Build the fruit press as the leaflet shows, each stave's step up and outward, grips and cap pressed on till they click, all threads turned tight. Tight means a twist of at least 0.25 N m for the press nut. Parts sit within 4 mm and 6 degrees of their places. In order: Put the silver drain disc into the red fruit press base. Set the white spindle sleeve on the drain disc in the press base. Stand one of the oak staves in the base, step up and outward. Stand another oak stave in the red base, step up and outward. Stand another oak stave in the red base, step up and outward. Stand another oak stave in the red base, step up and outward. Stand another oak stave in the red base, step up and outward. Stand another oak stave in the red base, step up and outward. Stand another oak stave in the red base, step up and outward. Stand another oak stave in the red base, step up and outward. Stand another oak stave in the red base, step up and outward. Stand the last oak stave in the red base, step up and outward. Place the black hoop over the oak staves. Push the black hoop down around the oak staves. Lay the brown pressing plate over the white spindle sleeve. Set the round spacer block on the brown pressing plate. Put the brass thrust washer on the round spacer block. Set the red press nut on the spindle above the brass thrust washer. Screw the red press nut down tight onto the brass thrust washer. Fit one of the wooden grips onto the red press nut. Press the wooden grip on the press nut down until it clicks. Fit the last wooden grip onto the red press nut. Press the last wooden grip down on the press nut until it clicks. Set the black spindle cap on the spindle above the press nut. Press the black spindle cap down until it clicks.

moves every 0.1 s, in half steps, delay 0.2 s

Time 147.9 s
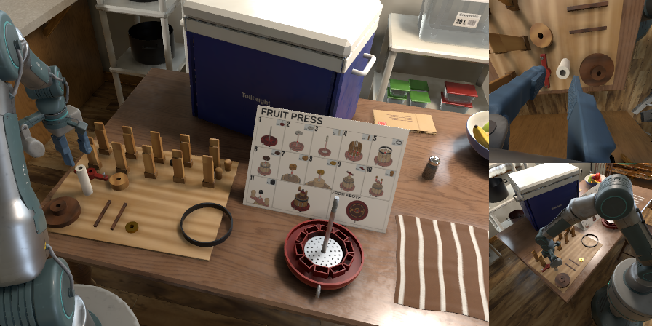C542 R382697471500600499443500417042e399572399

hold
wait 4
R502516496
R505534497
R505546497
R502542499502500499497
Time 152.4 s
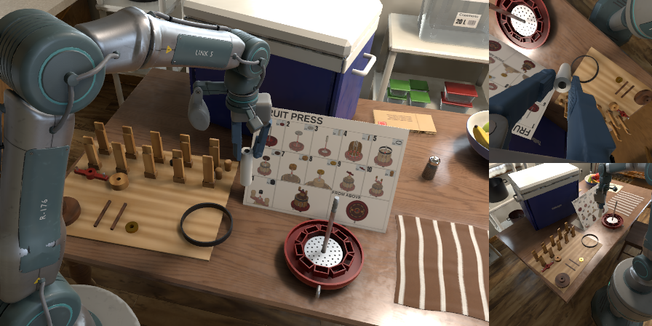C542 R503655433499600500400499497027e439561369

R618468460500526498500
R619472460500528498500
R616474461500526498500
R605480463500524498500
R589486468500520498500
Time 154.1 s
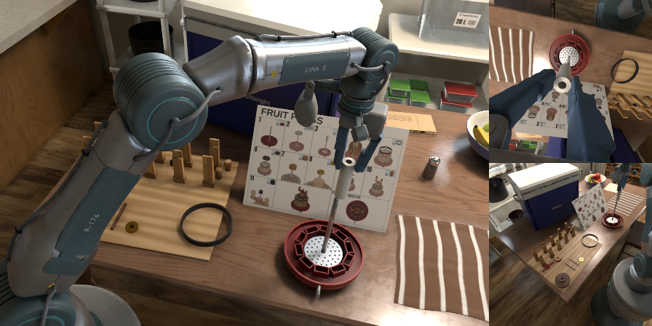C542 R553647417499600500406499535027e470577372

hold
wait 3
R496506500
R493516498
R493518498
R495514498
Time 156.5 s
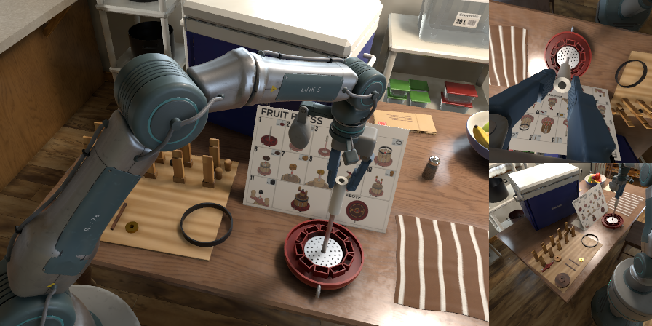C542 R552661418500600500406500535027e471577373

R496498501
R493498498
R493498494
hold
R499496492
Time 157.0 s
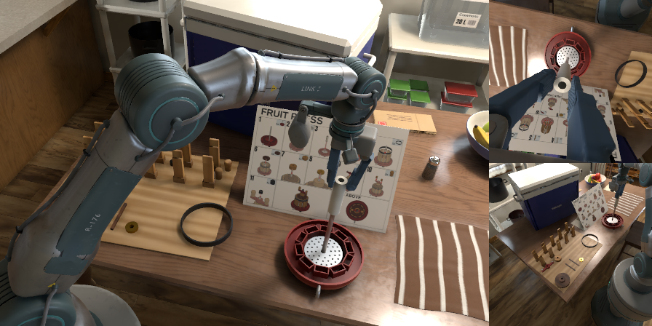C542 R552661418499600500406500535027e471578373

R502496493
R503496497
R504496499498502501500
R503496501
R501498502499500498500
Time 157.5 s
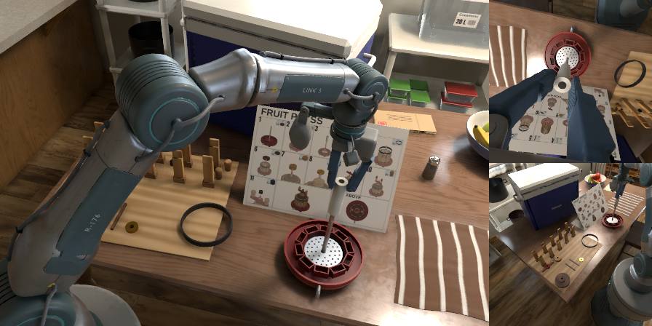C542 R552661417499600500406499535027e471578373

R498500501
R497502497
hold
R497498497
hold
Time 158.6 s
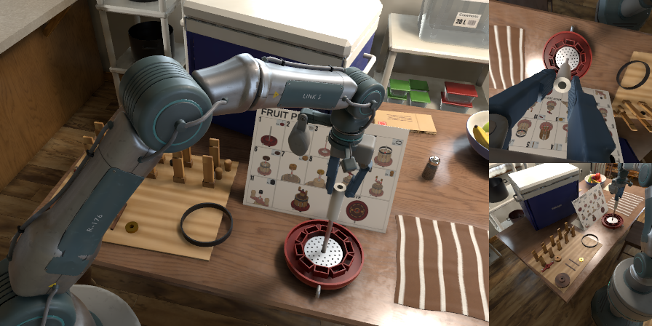C542 R552668418499600500407499536027e472579374

R497566497
R497566499
R497566499
R497564497
R497556497
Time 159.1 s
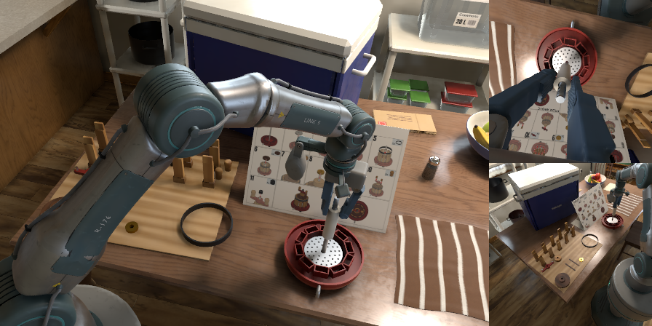C542 R552686418499600500407499536027e476583376

R497542499
R497526499
R497510499
hold
hold
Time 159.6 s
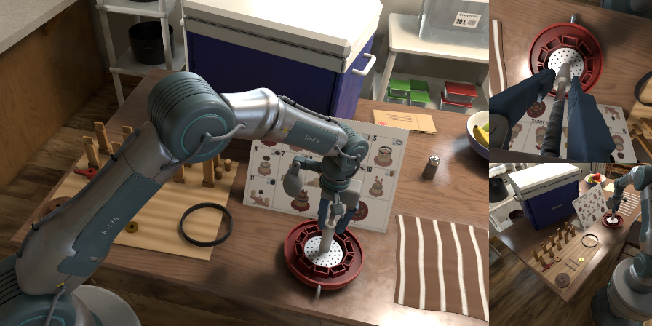C542 R552698418499600500407499536027e479587378

R499496498500500500513
hold
hold
hold
R497494497
R497476497
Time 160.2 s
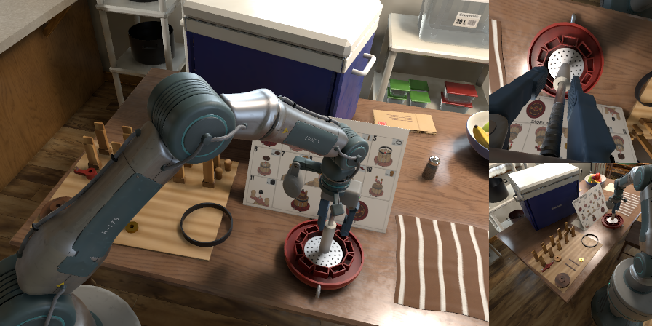C542 R552699418499600500407499536040e480587378

R496452500
R496420500
R497394499
R499378498
R499376498500500500503
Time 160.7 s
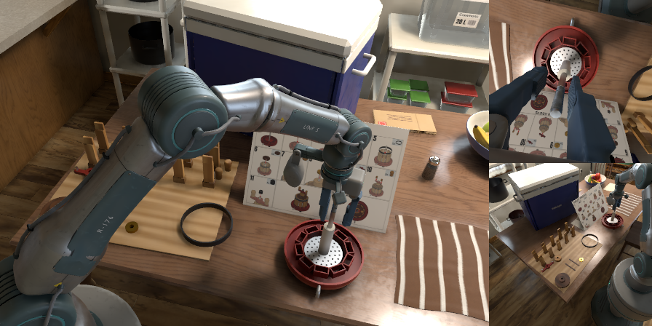C542 R552687418499600500407499536040e477584376

R494392502
R487414510
R471446531500498500500
R451470551500496500500
R430494574
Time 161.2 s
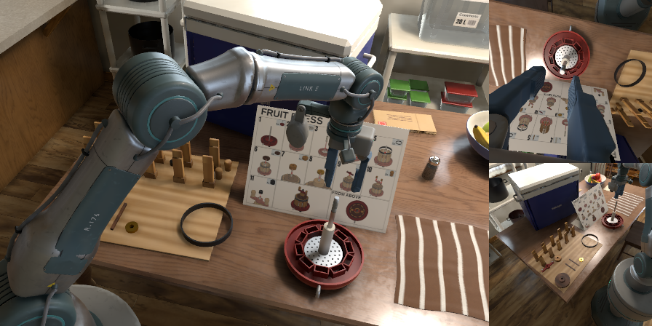C542 R551660419499600500407499536043e470577373

R419510586500496500500
R413520594500494500500
R412524593500494500500
R414530593503494501500
R415534592503494501500
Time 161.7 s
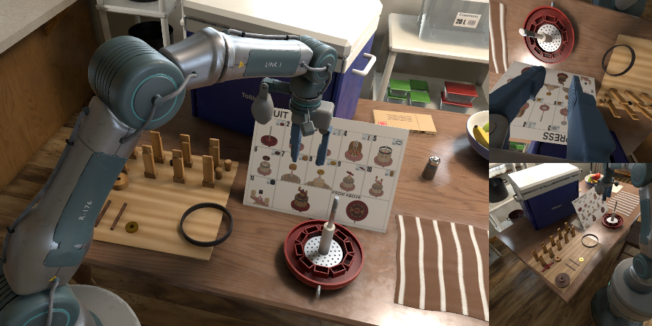C542 R532661441500600499405500532043e462575380

R414536591
R413536592502496499500
R415540591502494499500
R416542590502494499500
R417544590501494502500
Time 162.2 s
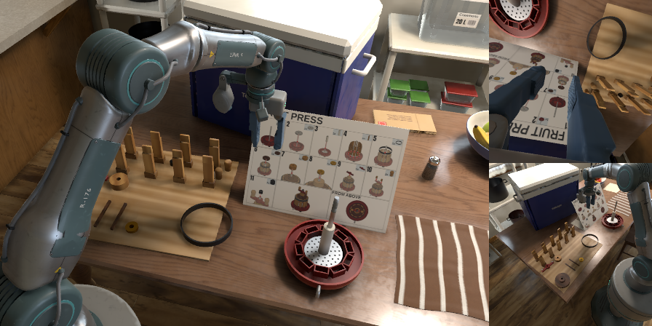C542 R509671465500600499404500527043e454577392

R416544589
R417548588502496499500
R420552584502494500500
R428552576
R439550566502496501500
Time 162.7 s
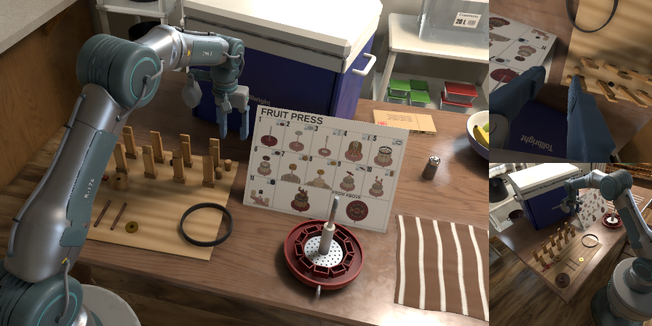C542 R488684489500600498403501523043e448586408

R457540545
R473530524502498500500
R488516509
hold
hold
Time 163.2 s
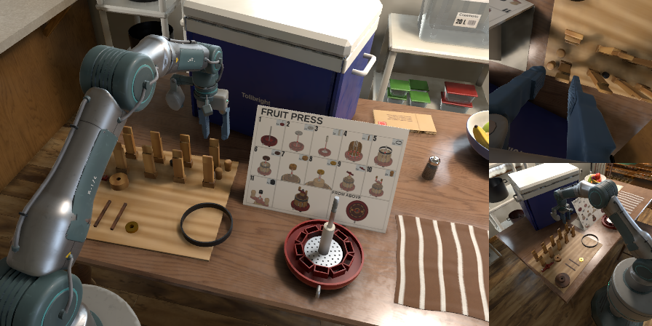C542 R476696502500600499402500520043e444596419

hold
hold
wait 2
R500518498
R500542500
R500556500500502500500
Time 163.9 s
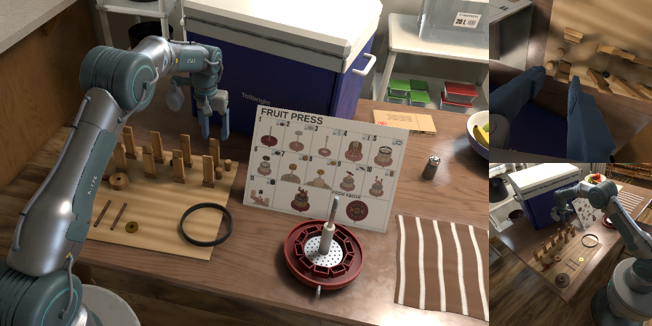C542 R476696502500600499402500520043e444597419

R500550500500502500497
R499538496
R502524498
hold
R500500498
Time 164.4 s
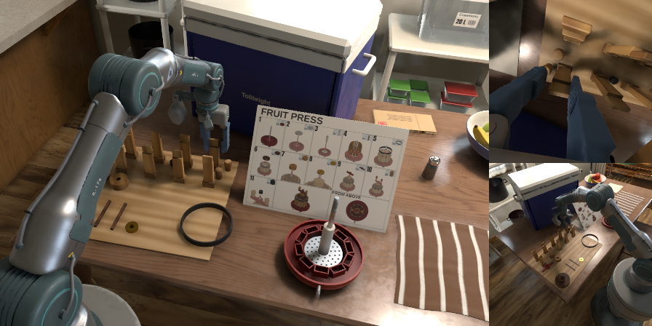C542 R476709502500600499402500521040e445602423

hold
R497498497502500500460
hold
hold
hold
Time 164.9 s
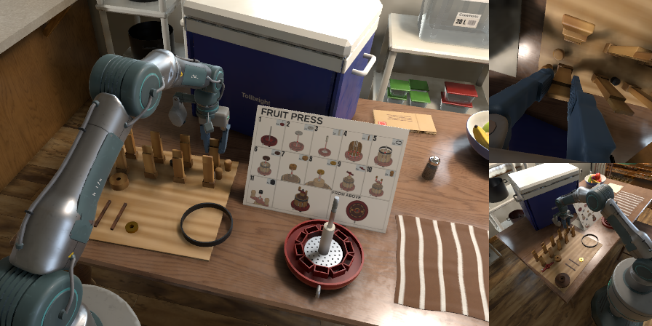C542 R477710502500600500402500521029e445603423

hold
hold
R498474498
R500448498
R500416498
R499398496
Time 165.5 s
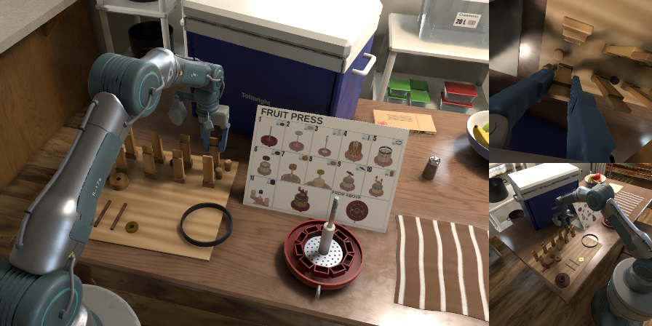C542 R477707502500600500402500521029e445602422

R502390483500498500500
R506396464498496500500
R517408435498492500500
R525420411500488500500
R533434396500486500500
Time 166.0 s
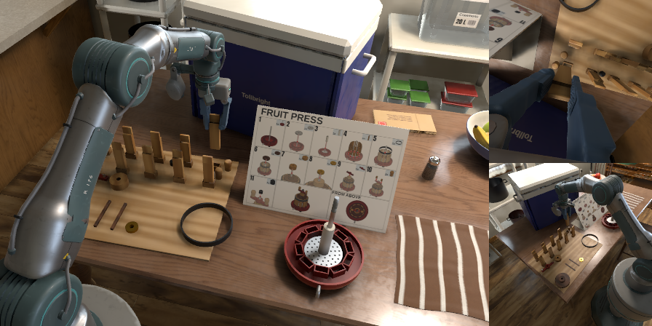C542 R478684499500600500402500520029e443591414

R539444390498486500500
R544456389498486500500
R548462388498486500500
R555468387498484500500
R560474388498484498500
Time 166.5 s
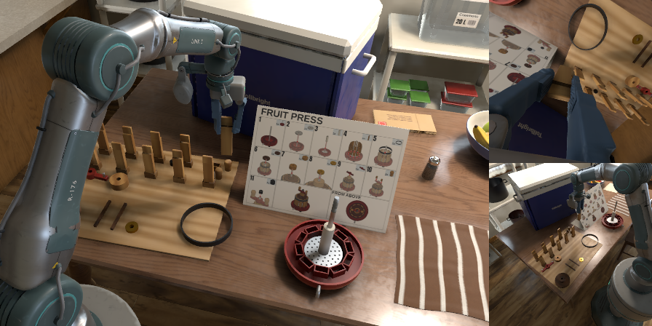C542 R488667470499600501400499506029e443573394

R567478392498484498500
R570482394498484498500
R575486398498484500500
R580492401498484500500
R587496404498484500500
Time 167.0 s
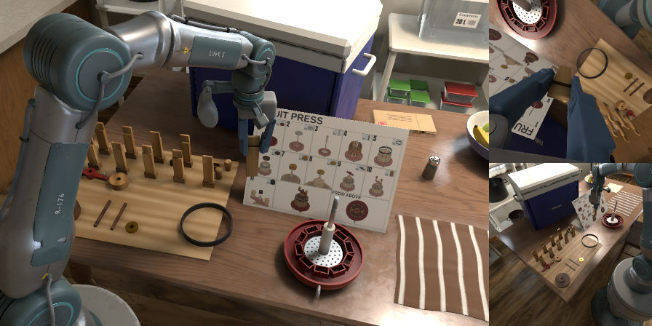C542 R506662442499600501400499492029e445565377

R590500408498484498500
R594506413498484498500
R596512418498484498500
R599520421500484498500
R599528425500484498500
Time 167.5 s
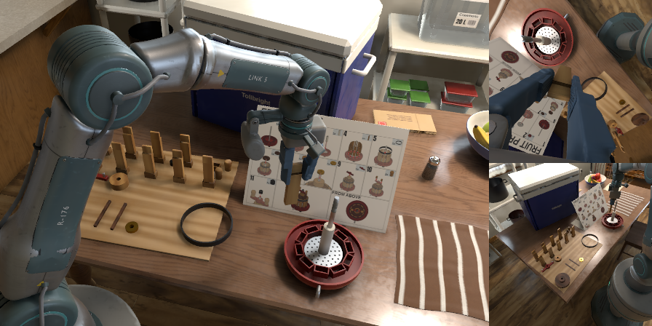C542 R529662419498600500403499477029e453566369

R597542434499486498500
R591556444499488497500
R571572458499490497500
R546582474
R519590488499496497500
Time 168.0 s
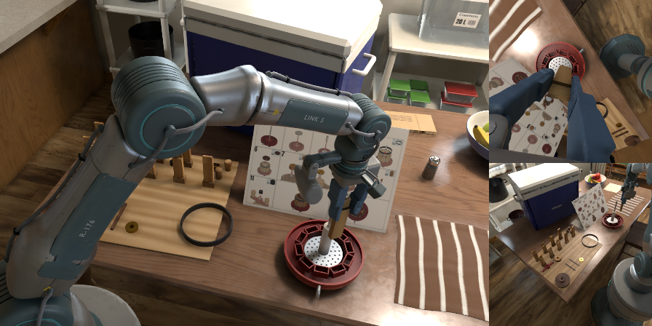C542 R554673402498600501406499465029e471575367

R506590496
R498572499
R498546499
R496520499
R496506499
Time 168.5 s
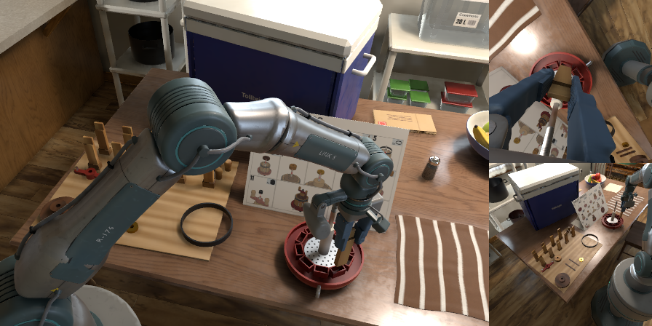C542 R559694400499600500407499462029e481584368

hold
hold
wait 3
R498506499
R496516499502500501500
R496524499
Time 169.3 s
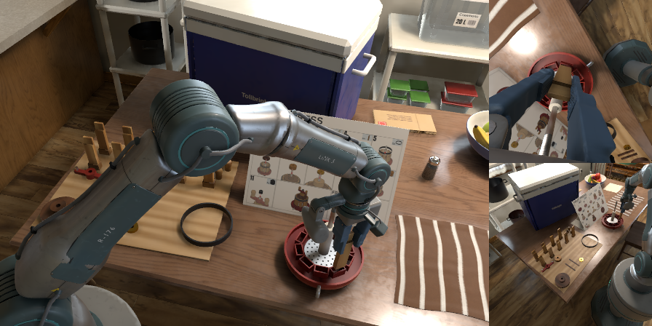C542 R558696400499600500407499462029e481585369

R498522499
R498522499
R498522499
R498514499
hold
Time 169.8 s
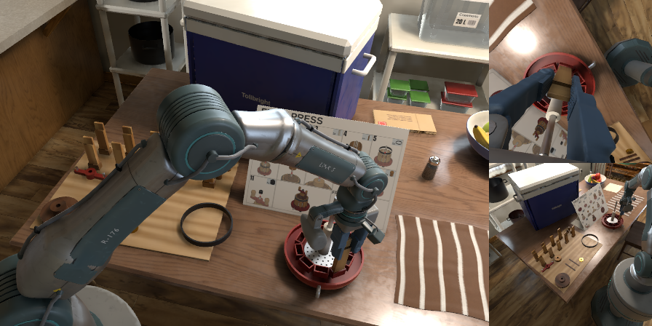C542 R558703400499600500407499462029e484587369

hold
R498496499500500500513
hold
hold
R497498497
R497486497
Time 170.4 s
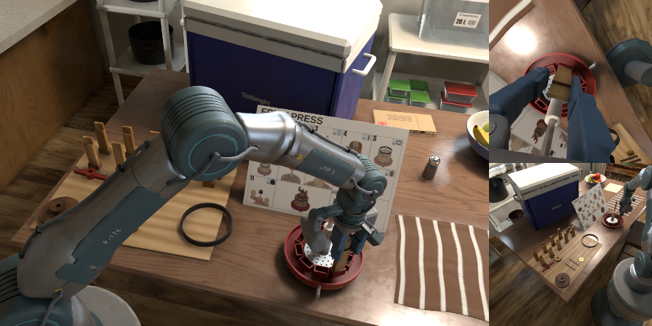C542 R558704400498600500407499462042e484588370

R495466496
R497436497
R497412497
R487404499500498500486
R470414501500496500500
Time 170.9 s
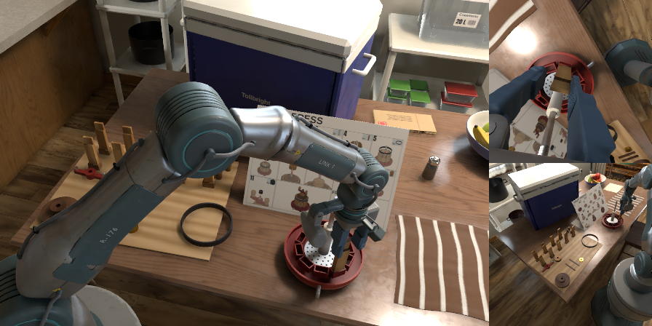C542 R558698400499600500407499462042e482586369

R440430504500490500500
R410444508500486500500
R385460513500482500500
R374476518500480500500
R373488524499478502500
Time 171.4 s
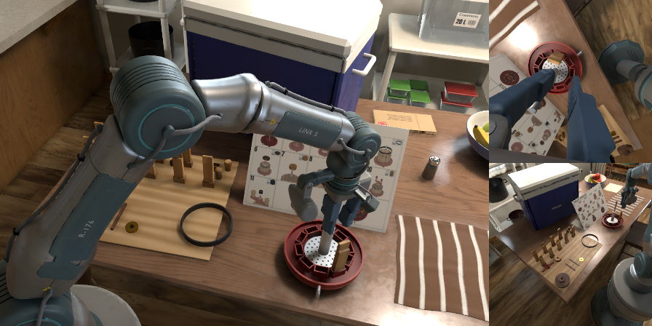C542 R547678401499600500410499457028e468573366

R372494531501478503500
R374500537501478503500
R374504540502478501500
R376508547500476500500
R379512554500476503500
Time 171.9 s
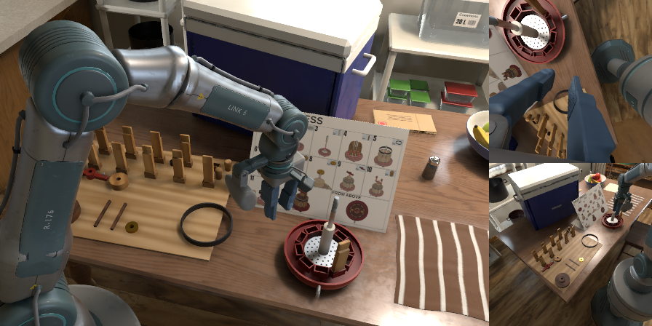C542 R514675408500600500420500440028e446561363

R384514563500476503500
R388516567501478501500
R389518572501476501500
R393520578501476502500
R398522584501476502500
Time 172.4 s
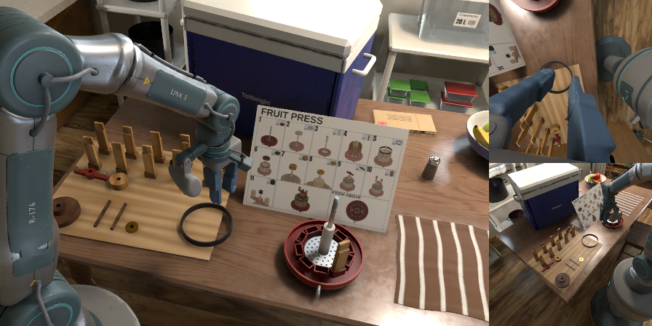C542 R483678422500600500434500425028e433558364

R404522588501478502500
R408522593501478502500
R413524598502478503500
R418526603502478503500
R424526606501478502500
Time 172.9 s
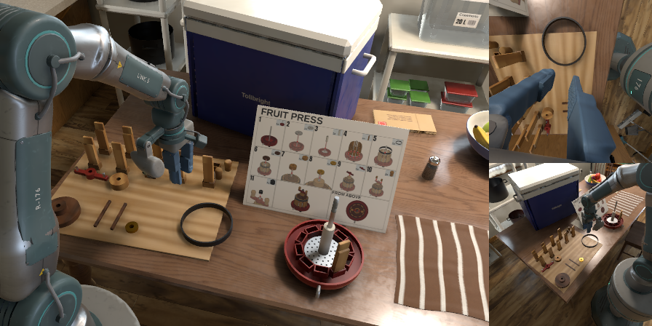C542 R458684444501600499451499413028e428561376

R428526608503478501500
R433526610503478501500
R439524607503480501500
R450522598503482501500
R462518579502486501500
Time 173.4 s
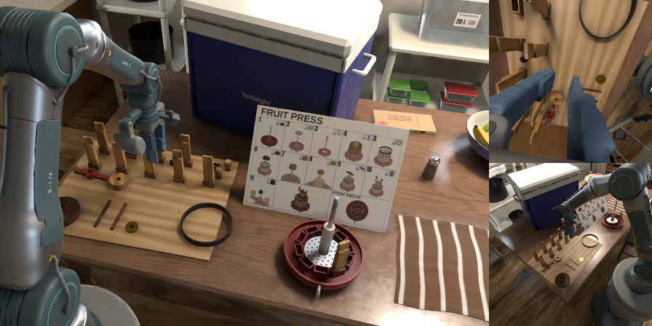C542 R439691471500600499470499405028e424570396

R473514558502490501500
R485508534
R495502513
hold
hold
